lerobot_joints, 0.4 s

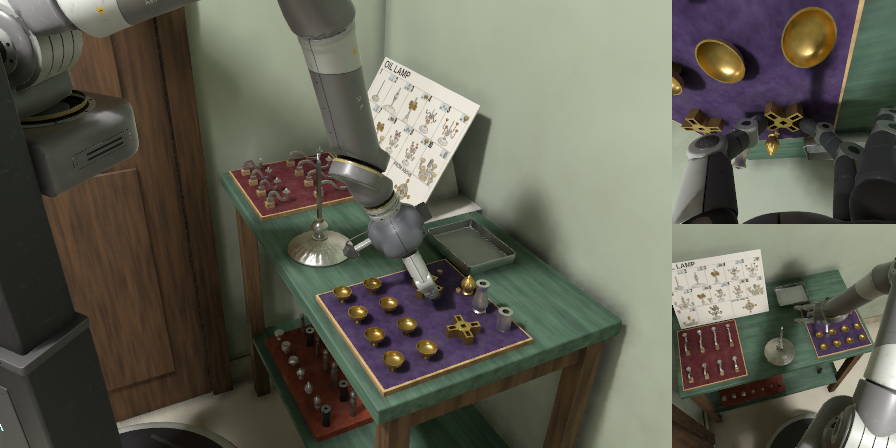R joints 77 64 22 108 -153 24 33, 384 -509 40, 27 -38 -88, 83 56 0, 43, tips 0 -34 175, 30 122 159, 0 32 178, -30 123 158. Torso joints 918. Base. Camera -516 -772 712, 77 38 -51, 44 -90 -1
{"j1.pos": 77.5, "j2.pos": 63.5, "j3.pos": 21.6, "j4.pos": 108.1, "j5.pos": -152.7, "j6.pos": 24.3, "j7.pos": 32.9, "grip.pos": 28, "thumb_x.pos": 0.0, "thumb_y.pos": -34.4, "thumb_z.pos": 175.4, "index_x.pos": 30.3, "index_y.pos": 122.3, "index_z.pos": 159.2, "middle_x.pos": 0.0, "middle_y.pos": 32.2, "middle_z.pos": 178.1, "ring_x.pos": -30.3, "ring_y.pos": 123.1, "ring_z.pos": 158.5, "t1.pos": 918.3, "forward.pos": 0.0, "left.pos": 0.0, "turn_left.pos": 0.0}

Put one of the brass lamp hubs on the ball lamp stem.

{"j1.pos": 77.4, "j2.pos": 64.0, "j3.pos": 21.7, "j4.pos": 107.8, "j5.pos": -152.9, "j6.pos": 24.6, "j7.pos": 32.9, "grip.pos": 28, "thumb_x.pos": 0.0, "thumb_y.pos": -34.6, "thumb_z.pos": 175.3, "index_x.pos": 30.3, "index_y.pos": 124.9, "index_z.pos": 156.7, "middle_x.pos": 0.0, "middle_y.pos": 31.8, "middle_z.pos": 178.0, "ring_x.pos": -30.3, "ring_y.pos": 125.7, "ring_z.pos": 155.9, "t1.pos": 918.3, "forward.pos": 0.3, "left.pos": 0.0, "turn_left.pos": 0.0}
